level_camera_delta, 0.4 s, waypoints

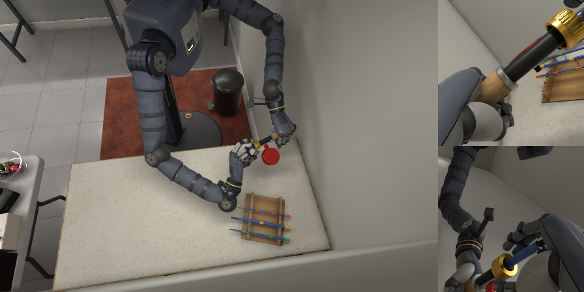R 137 788 387, 78 -12 61, -51 -68 52, 37, tips 15 21 124, 24 73 125, 6 73 125, -10 40 66, -22 39 59. L 247 855 427, 5 93 -37, -35 37 86, 0, tips 14 -61 112, 21 -41 67, 4 -39 65, -10 -35 63, -20 -30 57. Base. Camera 1032, 1 90 44, 100 -2 0

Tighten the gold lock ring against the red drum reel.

R502500499417497455499t500500500i500500500m500500500r500500500l501499500 L492503512523502510500t502486491i500497497m500497493r499497496l502500497 B500500501
